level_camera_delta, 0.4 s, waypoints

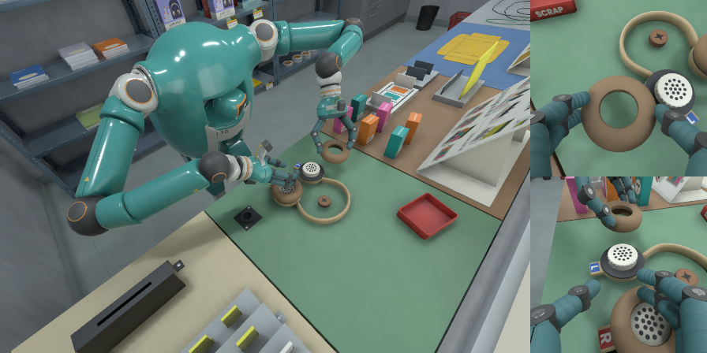R 17 506 479, 72 56 42, 52 -4 -85, 40, tips 0 -29 146, 12 28 146, -12 28 147. L 169 503 565, 7 81 -58, -99 0 -13, 73, tips 0 47 145, 12 -39 146, -12 -46 147. Base. Camera 578, -7 74 67, 100 10 0

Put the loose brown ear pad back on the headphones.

R499517500503500505505t500500500i500500500m500508502 L450498468501534500485t500487500i500506500m500517499 B500500500
